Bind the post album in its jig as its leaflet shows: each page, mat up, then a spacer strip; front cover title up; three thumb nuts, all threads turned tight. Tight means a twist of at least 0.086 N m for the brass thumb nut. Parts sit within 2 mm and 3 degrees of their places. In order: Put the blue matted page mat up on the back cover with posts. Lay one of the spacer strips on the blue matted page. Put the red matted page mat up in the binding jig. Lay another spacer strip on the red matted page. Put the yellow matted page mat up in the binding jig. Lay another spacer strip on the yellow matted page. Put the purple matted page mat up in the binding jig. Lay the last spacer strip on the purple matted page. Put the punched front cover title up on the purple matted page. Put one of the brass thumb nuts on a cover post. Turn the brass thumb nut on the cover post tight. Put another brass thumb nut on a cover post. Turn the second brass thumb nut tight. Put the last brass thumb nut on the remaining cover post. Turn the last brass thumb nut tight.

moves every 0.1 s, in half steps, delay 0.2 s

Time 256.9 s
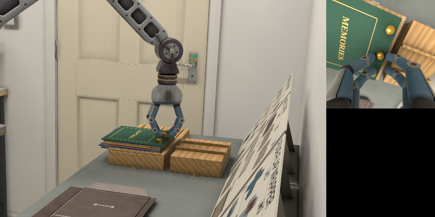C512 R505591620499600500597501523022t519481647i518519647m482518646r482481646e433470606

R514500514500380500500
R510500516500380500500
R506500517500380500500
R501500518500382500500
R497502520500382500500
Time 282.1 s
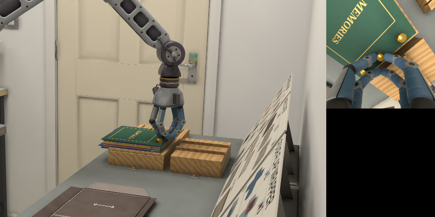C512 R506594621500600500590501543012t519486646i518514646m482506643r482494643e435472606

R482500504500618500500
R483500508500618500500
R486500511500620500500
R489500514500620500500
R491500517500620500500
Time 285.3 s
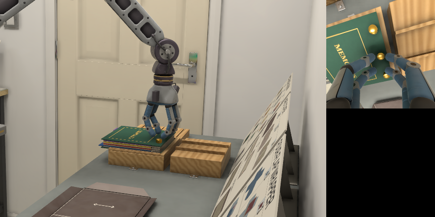C512 R502592621499600500592500462022t519481647i518519647m482518647r482482647e432468606

R517500503500382500500
R517500509500382500500
R516500513500380500500
R511500514500380500500
R507500516500380500500
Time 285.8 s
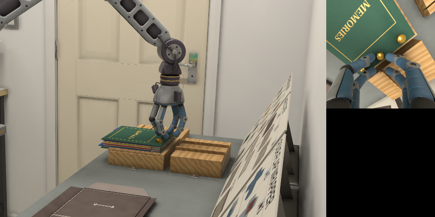C512 R507592622499600500575501566022t519481647i518519647m482518647r482481647e434472606

R506500517500380500500
R501502518500382500500
R497502520500382500500
R493502518501380499500
R489504514501380499500
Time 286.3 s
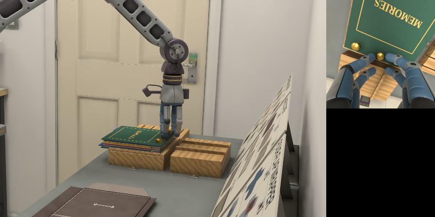C512 R508592625499600500484500599022t519481647i518519647m482519647r482481647e435474609

R486504511500382500500
R483506508500382500500
R484506504500388500500
R490504501500430500500
R496502501500474500500
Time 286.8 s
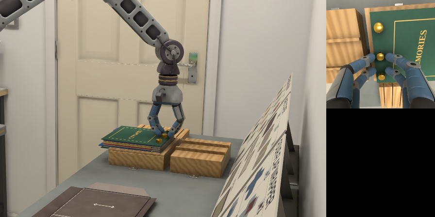C512 R505593629500600500402500519022t519481647i518519647m482519647r482481647e434472611

hold
hold
Rt500502500i500498500m500498500r500502500
R500500500500502500500t500506500i500495500m500495500r500505500
Ri500495500
Rt500505500i500495500m500495500r500505500
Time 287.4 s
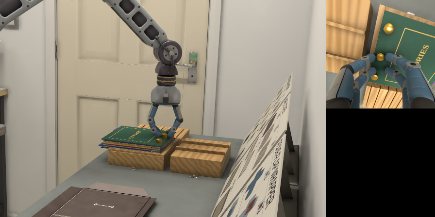C512 R504594629500600500400500498020t519482647i518518647m482518647r482482647e433472611

Rt500503498i500495498m500495498r500504498
R500500500500508500500t500507496i500489495m500490496r500510496
R507500499500550500500t500511494i500484492m500487493r500513493
R516500496500594500500i500485493
R517500492500614500500t500512495i500484493m500492496r500509496
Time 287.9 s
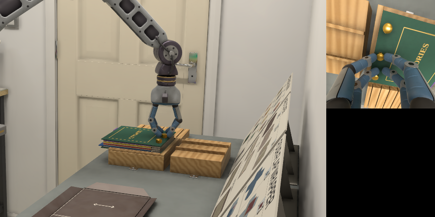C512 R504594629500600500400500505013t519485646i518514646m482508644r482491644e433472611

R514500489500618500500i500484494r500508497
R511500486500620500500
R509500483500620500500
R504498482500620500500
R501500482500620500500
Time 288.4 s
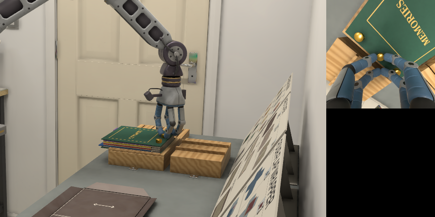C512 R508594627500600500457500590012t519486646i518514646m482506643r482494643e435474610

R496500482500620500500
R492498483500620500500
R489498486500618500500
R487500487500618500500
R484500490500620500500
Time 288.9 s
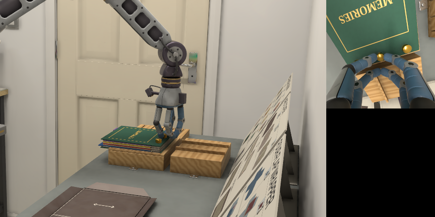C512 R507594622500600500562500578012t519486646i518514646m482506643r482494643e435473607

R483500494500620500500
R483500500500620500500
R482498504500620500500
R483498508500620500500
R486500511500620500500
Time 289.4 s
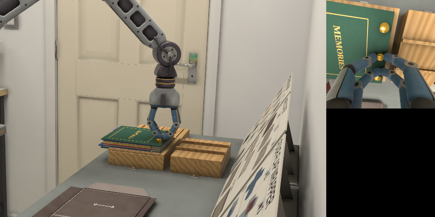C512 R503594620500600499598500478012t519486646i518514646m482506643r482494643e433470606

R489500514501620499500
R490500516501618499500
R496500518500618500500
R500500520500620500500
R504500518500620500500
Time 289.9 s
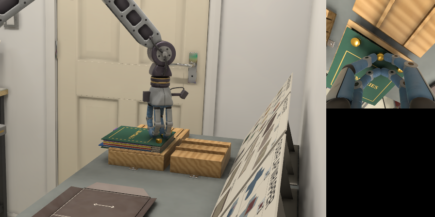C512 R499594624500600500523500403012t519486646i518514646m482506643r482494643e431468608

R507500516500620500500
R511500514500620500500
R513500513500612500500
R508500508500570500500
hold
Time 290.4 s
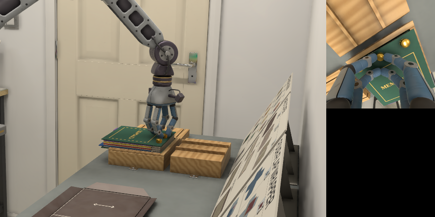C512 R501594628499600499423499437012t519486646i518514646m482506643r482494643e432470610

R500498500501504499500
hold
hold
R500500500t500509497i500487495m500494498r500506498
R500500500500498500500t500503499i500496498m500498499r500502499
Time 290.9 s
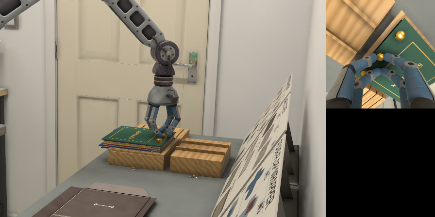C512 R502594629500600500411500454012t519486646i518514646m482506643r482494643e432471611

Rt500499500i500501500m500501500r500499500
R499498499500492500500
R493498496500452500500t500499500m500501500r500499500
R490496490500406500500t500499500i500501500m500501500r500499500
R489494486500386500500t500497500i500503500m500503500r500497500
R492494483500382500500
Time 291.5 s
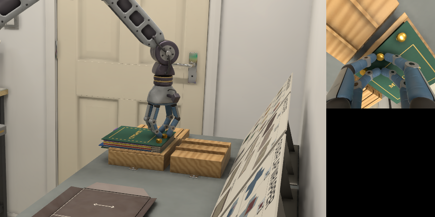C512 R501594629500600500420500441016t519484646i518516647m482508643r482493643e432470610

R496494482500380500500t500499500m500504501r500496501
R499496482500380500500m500506502r500494502
R501496482500380500500m500507502r500493502
R507498482500380500500t500499500m500506502r500493502
R511500486500382500500t500499500
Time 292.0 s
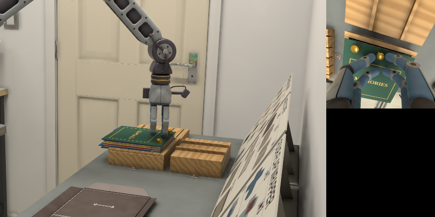C512 R499592624500600500516500401021t519482647i518519647m482512644r482488644e431468608

R514502489500382500500m500503501
R517500492500380500500
R518498493500380500500
R518500499500380500500
R517502503500382500500
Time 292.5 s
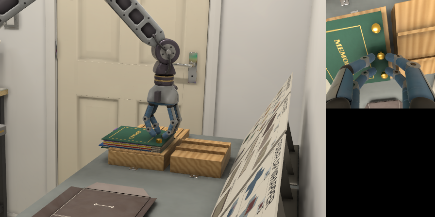C512 R502592621499600500596501472022t519481647i518519647m482518646r482482646e432469606

R517502509500382500500
R516500513500380500500
R511500514500380500500
R507500516500380500500
R506500517500382500500
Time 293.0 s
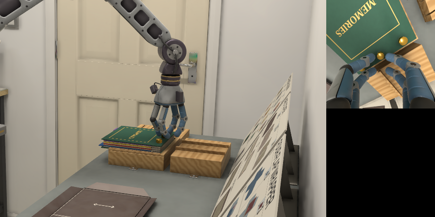C512 R507592622499600500567501574022t519481646i518519647m482519646r482482646e435472607

R501500518500382500500
R497502520500380500500
R493502518500380500500
R489504514500380500500
R486504511500382500500
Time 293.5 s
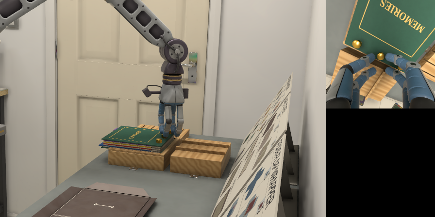C512 R508592626499600499463500593022t519481646i518519647m482519646r482482646e435473609

R484506510500382500500
R483506506500388500500
R489504503500430500500
R496502501500476500500
hold
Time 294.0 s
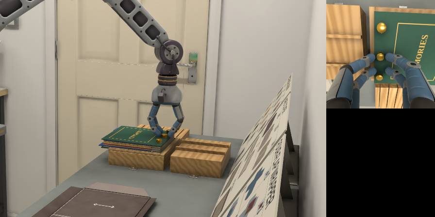C512 R504594629500600499400500510022t519481646i518519647m482519646r482482646e434472611

hold
R501500499t500503500i500496500m500497500r500502500
Rt500505500i500495500m500496500r500504500
Ri500495500m500496500
Rt500505500i500494500m500496500r500504500
Rt500499500i500499499m500496500r500504500
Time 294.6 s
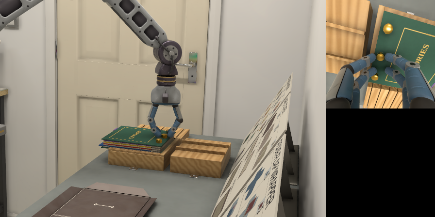C512 R504594629500600499400500499019t519482646i518517647m482518646r482482646e433472611

Ri500500499m500496500r500504500
Rt500499499m500496500r500504500
Rm500496500r500504500
Rm500496500r500504500
Rm500495500r500504500
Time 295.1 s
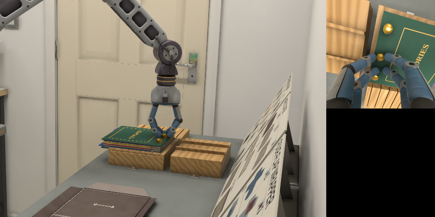C512 R504594629500600499400500499016t519484647i518516647m482512646r482488646e433472611

Rm500495500r500504500
Ri500498500m500499500r500501500
Rt500511496i500483493m500485492r500515492
Rt500522490i500468483m500471481r500529481
Rt500528485i500460474m500463472r500537472
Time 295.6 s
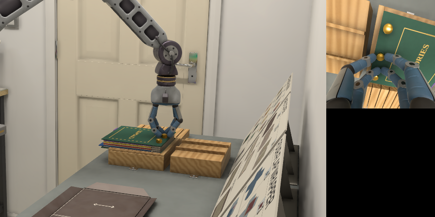C512 R504594629500600499400500499016t519484646i518516647m482507647r482493647e433472611

Rt500527485
Rt500527484m500464473
Ri500461475r500536474
Rt500527485
hold
R504498499500526500500
R511500497500574500500
R517500494500606500500
R516498490500618500500
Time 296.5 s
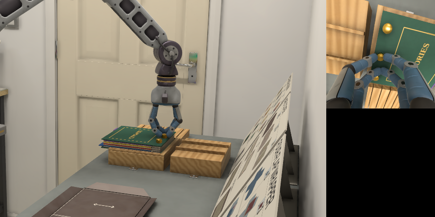C512 R504594629500600500400500507011t519487645i518513646m482505645r482495645e434472611

R513498487500620500500
R510500484500620500500
R507500482500620500500
R504498482500618500500
R499498482500618500500
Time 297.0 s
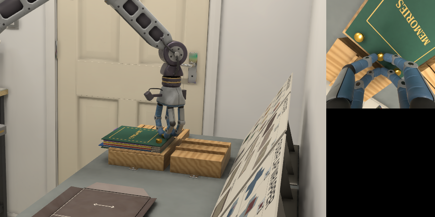C512 R508594627500600500458500591011t519487645i518513646m482505645r482495645e436474609

R494500483500616500500
R493500484500608500500
R492498489500596500500
R492498492500582500500
R492498494500568500500
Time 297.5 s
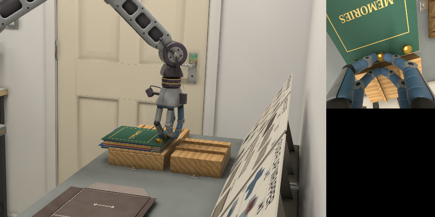C512 R507594622500600500560500580011t519487645i518513646m482505645r482495645e435473607

R493498496500558500500
R492500497500552500500
R494498497500536500500
R497498500500516500500
hold
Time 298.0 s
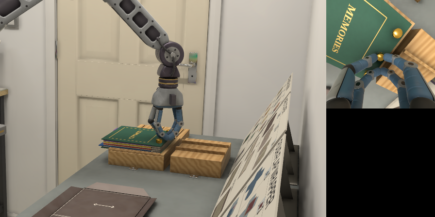C512 R505594620500600500596500530011t518487645i518513646m482505645r482495645e434472606

hold
hold
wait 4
R500498500500508500500
R499498499500516500500
R497498500500520500500
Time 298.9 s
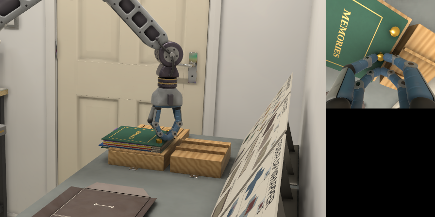C512 R505594620500600499597500523011t518487645i518513646m482505645r482495645e434471606

R497498500500518500500
hold
R500498500500504500500
hold
hold
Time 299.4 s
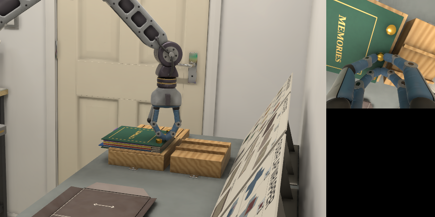C512 R504594620500600499599500510011t518487645i518513646m482505645r482495645e434471606

Rt501521490i500469483m500471482r500528482
Rt500507497i500488496m500489495r500511495
Rt500499500i500500501m500500501r500500501
Ri500501500m500501500r500499500
hold
Rt500500499i500500499m500500499r500500499
Rt500498499i500502499m500502499r500498499
Rt500496499i500504499m500503499r500497499
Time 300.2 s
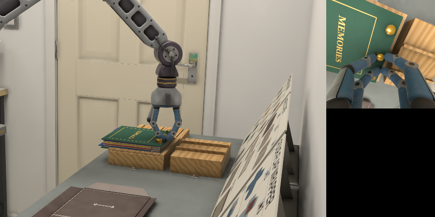C512 R504594620500600499600500510015t518484646i518516647m482507646r482493646e434471606

hold
Rt500498501m500505501r500495501
Ri500500501m500509501r500492501
Rr500492502
Rt501501501m500506501r500494501
Rm500503501r500496501
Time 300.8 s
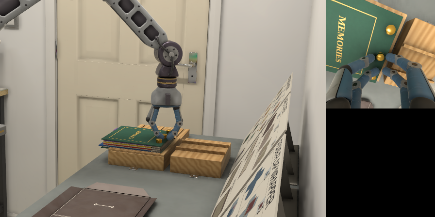C512 R504594620500600499600500510023t518480646i518519646m482512646r482488645e434471606

hold
hold
hold
R500490500
R500480497
R496476487500506500500
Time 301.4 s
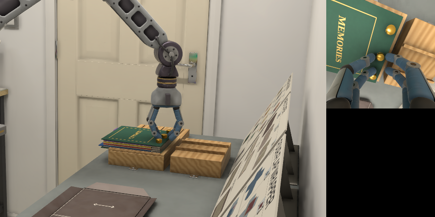C512 R504594620500600499600500510021t519481647i518519647m482518647r482481646e434471606

R490478473500514500500
R485486453500524500500
R480498441501530501500
R482504448501528501500
R486502463500520500500
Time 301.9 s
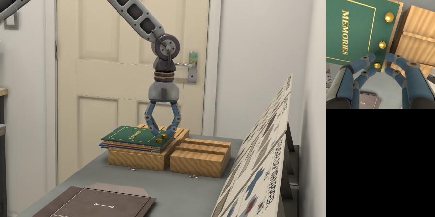C512 R502589613500600499600500496021t519481647i518519647m482518647r482481646e431466603

R493502482500510500500
hold
hold
R499500499
hold
R500504500
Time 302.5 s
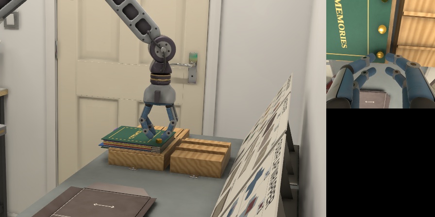C512 R499589606500600500599500484021t519481647i518519647m482518647r482481647e429464598

R500510500
R500516500
R501518499
R501516499
R500512500
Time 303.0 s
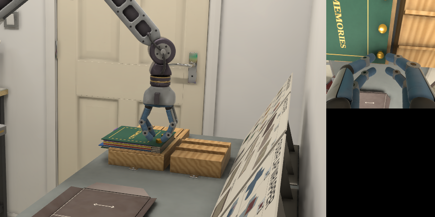C512 R499591606499600500599501484021t519481647i518519647m482518647r482481646e430465598

hold
hold
hold
R499500499t500504500i500496500m500496500r500503500
Rt500505500i500495500m500495500r500505500
Rt500505500i500495500m500495500
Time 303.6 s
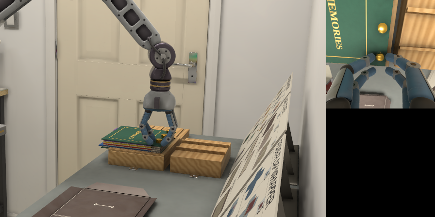C512 R499594606500600500599500484021t519481647i518519647m482518647r482481646e431467598

R499500501t500501500i500495500m500494500r500505500
Ri500499500m500495500r500505500
R500500500500502500500i500500499m500494500r500505500
R497500500500510500500m500494500r500505500
R497500500500518500500m500494500r500505500
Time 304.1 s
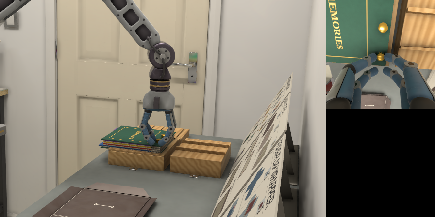C512 R499594606500600500599500484015t519484647i518516648m482512647r482487647e431466598

R497500500500522500500r500505500
R499500501500520500500t500506498i500493498m500493497r500507497
R499500501500512500500t500517493i500477490m500478487r500522488
Rt500527486i500464479m500465475r500534476
Rt500529483i500460474m500462470r500537472
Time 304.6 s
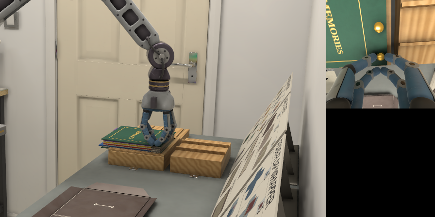C512 R498594606500600500596500471016t519484647i518516647m482506647r482492647e431466598

Rt500529483i500460474m500462471r500537472
R500498500500504500500r500537473
R499498501500516500500
R497498503500526500500
R496498501500532500500
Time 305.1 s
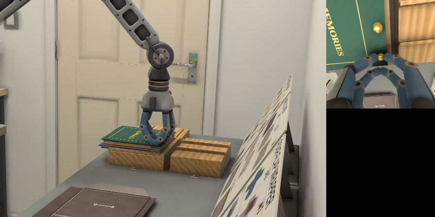C512 R498594606499600500594501467011t518487646i518514646m482504645r482495645e431466598

R496498501500532500500
R499498501500520500500
Rt501526486i500463478m500465475r500534477
Rt501527485i500462476m500464473r500535475
Rt501528484i500460475m500463472r500537473
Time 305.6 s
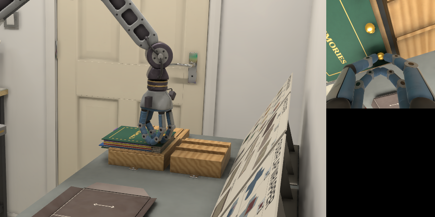C512 R497594606499600500584501445010t518488646i518514646m482504645r482495645e431466599

R501500501501502499500
R499500501501512499500
R497498503500522500500
R497498503500526500500
R499498504500524500500
R500498503500516500500
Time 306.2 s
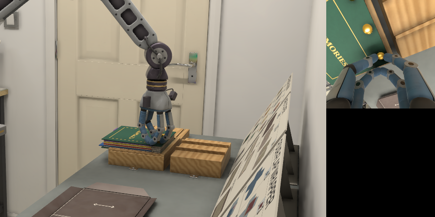C512 R497594607499600500577500437010t518488646i518514646m482504646r482495645e430465599

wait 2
R501500501t501522489i499469483m500470481r500529482
Rt500508497i500488496m500489495r500511495
Rt500499500i500500501m500500501r500500501
Ri500501500m500501500r500499500
Rt500500499
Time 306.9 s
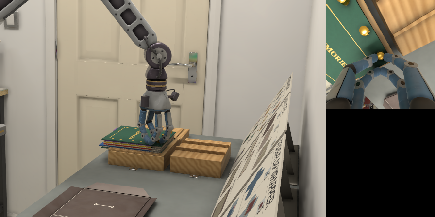C512 R496594607499600500571500430011t518487646i518514646m482504646r482494645e430465599

Rt500500499i500500499m500500499r500500499
Rt500498499i500502499m500502499r500498499
Rt501495500i500506500m500507500r500493500
Rt501494500i500507500m500511500r500490500
Rt501496501i500504501m500511501r500491501
Rt500500501i500501500
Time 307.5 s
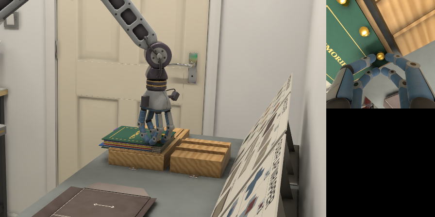C512 R496594607500600500571500430021t518482646i518519646m482510646r482489646e430465599

Rt500502500i500498500
Rt500502500i500497500
Rr500499500
hold
R500498500
R500486500
R501476504500496500500
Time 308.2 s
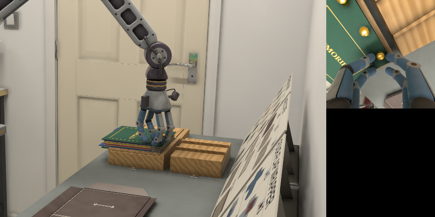C512 R496594607499600500571500430022t518481647i518519647m482519647r482482646e430465599

R508476523500484500500
R518482544500472500500
R524490564500458500500
R527498575500448500500
R531504582500444500500
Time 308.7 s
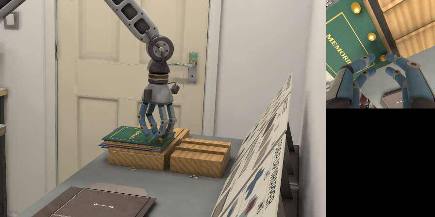C512 R498589612500600500579500438022t518481647i518519647m482519647r482481646e429464601

R530502578500446500500
R524502564500456500500
R518502547501468499500
R510502527501484499500
hold
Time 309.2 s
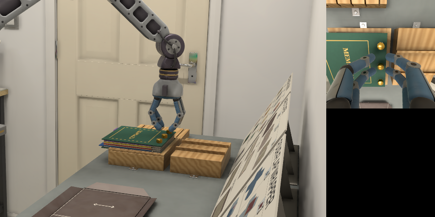C512 R506589631499600499598501481022t518481647i518519647m482519647r482481646e433471612

hold
R500500500500500500500
hold
R500504500
R500510500
R500516500
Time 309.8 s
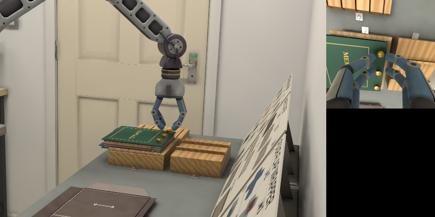C512 R507589635500600500599500488022t518481647i518519647m482519647r482481646e433473613

R500518500
R500516500
R500512500
hold
hold
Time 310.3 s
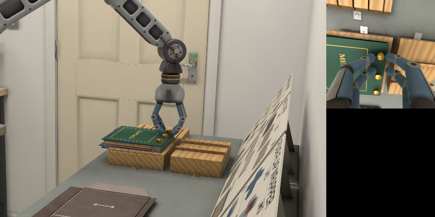C512 R507593635500600500599500488022t518481647i518519647m482519647r482481646e435475614

hold
Rt500504500i500497500m500496500r500503500
Rt500505500i500495500m500494500r500504500
Rt500505500r500504500
Rt500505500i500495500m500494500r500505500
Rt500500499i500500499m500494500r500505500
